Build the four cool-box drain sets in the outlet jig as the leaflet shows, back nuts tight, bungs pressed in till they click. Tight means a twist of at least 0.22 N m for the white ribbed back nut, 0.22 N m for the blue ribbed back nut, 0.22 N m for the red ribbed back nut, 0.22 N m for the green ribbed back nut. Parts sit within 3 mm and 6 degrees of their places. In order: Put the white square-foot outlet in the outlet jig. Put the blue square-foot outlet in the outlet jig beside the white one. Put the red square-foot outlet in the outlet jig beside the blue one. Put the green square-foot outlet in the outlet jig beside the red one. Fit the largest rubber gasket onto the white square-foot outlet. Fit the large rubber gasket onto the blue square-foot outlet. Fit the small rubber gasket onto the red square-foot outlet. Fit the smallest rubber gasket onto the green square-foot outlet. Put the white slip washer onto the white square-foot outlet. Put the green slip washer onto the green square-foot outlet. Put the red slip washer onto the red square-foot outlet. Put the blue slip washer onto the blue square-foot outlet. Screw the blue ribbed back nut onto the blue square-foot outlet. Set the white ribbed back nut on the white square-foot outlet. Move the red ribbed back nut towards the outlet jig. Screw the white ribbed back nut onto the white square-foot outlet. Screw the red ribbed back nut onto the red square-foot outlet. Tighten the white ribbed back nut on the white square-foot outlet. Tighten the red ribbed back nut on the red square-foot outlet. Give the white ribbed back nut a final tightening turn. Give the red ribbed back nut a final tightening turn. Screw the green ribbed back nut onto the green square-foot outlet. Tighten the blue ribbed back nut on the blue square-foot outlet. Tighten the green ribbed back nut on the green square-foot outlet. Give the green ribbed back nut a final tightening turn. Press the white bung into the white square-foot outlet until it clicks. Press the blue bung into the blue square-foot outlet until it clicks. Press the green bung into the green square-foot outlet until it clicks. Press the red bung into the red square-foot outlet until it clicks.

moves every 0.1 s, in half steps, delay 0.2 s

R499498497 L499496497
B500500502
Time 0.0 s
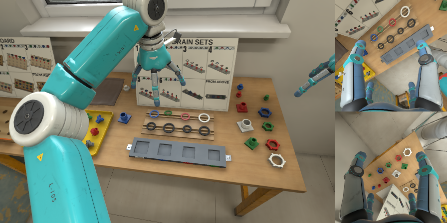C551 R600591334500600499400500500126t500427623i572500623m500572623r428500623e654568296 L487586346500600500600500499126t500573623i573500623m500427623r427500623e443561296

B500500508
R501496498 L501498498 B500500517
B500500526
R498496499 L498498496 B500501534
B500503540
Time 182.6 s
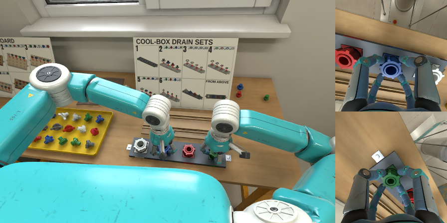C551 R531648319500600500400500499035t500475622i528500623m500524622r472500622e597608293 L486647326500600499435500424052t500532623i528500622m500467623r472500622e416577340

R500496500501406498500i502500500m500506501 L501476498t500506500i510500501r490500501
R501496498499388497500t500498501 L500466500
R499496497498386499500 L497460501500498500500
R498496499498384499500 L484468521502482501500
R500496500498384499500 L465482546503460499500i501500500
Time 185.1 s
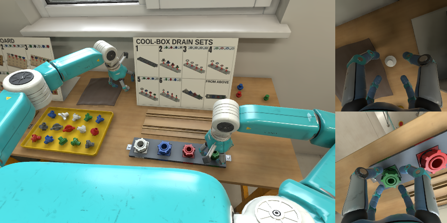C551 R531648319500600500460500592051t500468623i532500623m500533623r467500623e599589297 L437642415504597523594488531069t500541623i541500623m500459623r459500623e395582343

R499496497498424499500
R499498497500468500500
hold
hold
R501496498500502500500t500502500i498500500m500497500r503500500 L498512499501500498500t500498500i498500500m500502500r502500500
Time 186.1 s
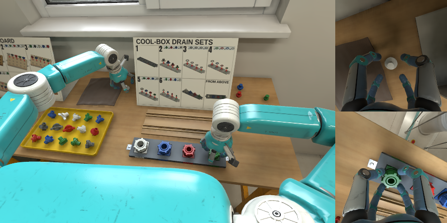C551 R531647319500600500414500551041t500473623i527500622m500527623r474500623e600588296 L436648416505597524594488531050t500531623i532500623m500468623r468500623e395585343

R499500497500608500500i487500495r514500494 Lt500494498i491500497m500509498r510500497
R501502498502612501500 Lt500497500i496500500m500504500r504500500
R501500498502612501500
R501500498500612500500r512500495 Lt500501500i500500501r501500500
R501500498500610500500 Lt500494498i490500497m500510497r510500497
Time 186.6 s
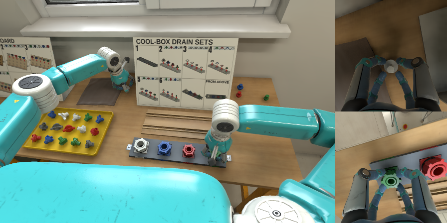C551 R531648320500600500484500599038t500474622i522500621m500526622r479500621e600591296 L436650416504597524594488532031t500522622i522500622m500478622r478500622e396586342

R501500498502612501500 Lt500498499i497500499m500503499r503500499
R501500498502612501500 Lt500493498i491500496m500508497r508500497
R501500498502610501500e499508497 Lt500502502i504500502m500496502r495500502
R501500498500610500500
R501500498500612500500
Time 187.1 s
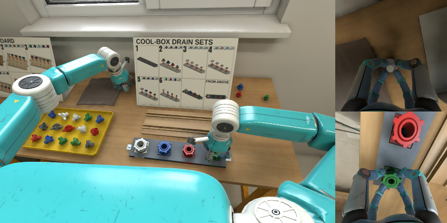C551 R531648319500600500578500563038t500474622i522500621m500526622r479500621e599594295 L437650416504597524594488532020t500517621i516500621m500484621r484500621e396586342

R501500498502612501500
R501500498502612501500 Lt500501500i501500500
R501500498500612500500
R501500498500612500500i487499494r512499495
R501500498500612500500
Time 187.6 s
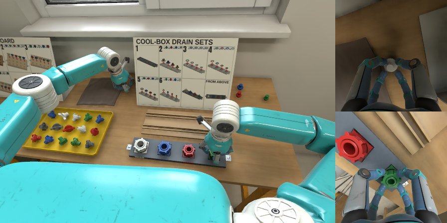C551 R531648319500600500593500464038t500474622i522500621m500526622r479500621e599598295 L437650416504597524594488532028t500521623i521500623m500479623r479500623e396586342

R501500498500610500500
R501500498500612500500e498512499
R501500498502612501500
R501500498502612501500
R501500498500606500500
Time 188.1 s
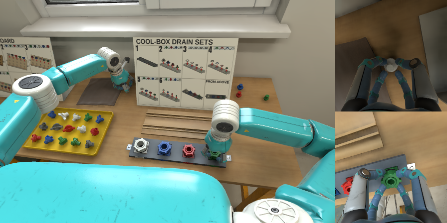C551 R531648319499600500515500401038t500474622i521500621m500526622r479500621e599601294 L436650416504597524594488532029t500521623i521500623m500479623r479500623e396586343

R501500498500580500500
R501500498500552500500i487499494m500483493r513499494
R501500498500540500500i487499494r513499494
R501500498500538500500i487499494r513499494
R501500498500536500500i488499494r513499494
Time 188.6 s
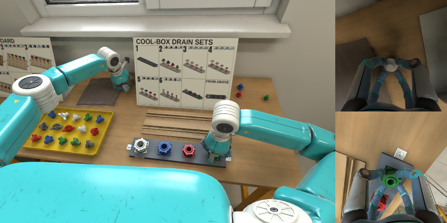C551 R531648319499600500443500418038t500474622i521500621m500526622r478500621e598605293 L436650416504597524594488532029t500521623i521500623m500479623r479500623e396586343

R501500498500536500500i488499494r513499494
R501500498500538500500i488499494r513499494
R501500498500536500500i488499495r513499495
R501500498498526499500i487499495r513499495
R501500498498518499500i487498495r513498495
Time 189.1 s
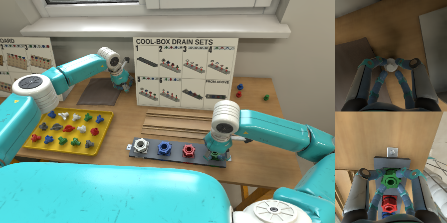C551 R531648319500600500418500442038t500474622i521500620m500526622r478500621e597607293 L436650416504597524594488532029t500521623i521500623m500479623r479500623e396586343

R501500498500514500500i487498494r513498494
R501500498500512500500i487498494r513498494
R501498498500498500500i487498494r513498494
Ri487498494r513498494
Ri487498494r513498494
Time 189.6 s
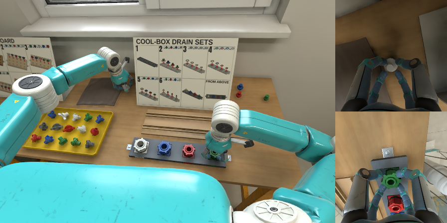C551 R531649319500600500411500453038t500474622i521500621m500526622r479500621e597607293 L437650416504597524594488532029t500521623i521500623m500479623r479500623e396586343

R501498498500500500500i487498494r513498494
Ri487498494r513498494
R501498498500498500500t500508497i491499497m500489496r508499497 L500496500t500494500i494500500m500506500r506500500
R500498500500490500500t500502499i498500499m500497499r502500499e504482505 L501498503i495500500m500505500
R500498500500486500500t500499500i501500500m500501500r499500500e506472506 L501498503500498500500t500495498i492500497m500508497r508500497
Rt500498500i502500500m500502500r498500500 Lt500496500i496500500m500504500r505500500
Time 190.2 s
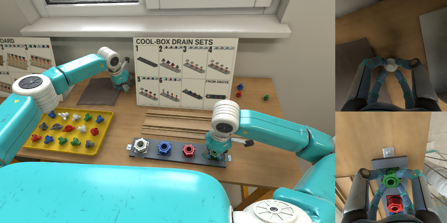C551 R531648319500600500414500449038t500474622i521500621m500526622r478500621e598606293 L436650416504597524594488532024t500519623i519500623m500481623r480500623e396586343

R499496497500498500500t500497500i503500500m500503500r497500500 L500498500t500496500i499500500m500505500r501500500
Rt500494500i506500500m500505500r493500500 Li501500501m500498501r499500501
R500494500t500491500i512500501m500509500r487500501 Lt500498498i494500497m500505497r505500497
R500484500t500493501i511500502r489500502 Lt500493495i486500493m500512493r513500493
R501472498t500495501i509500502m500505501r492500502 L499494497t500488492i480500489m500519489r519500489
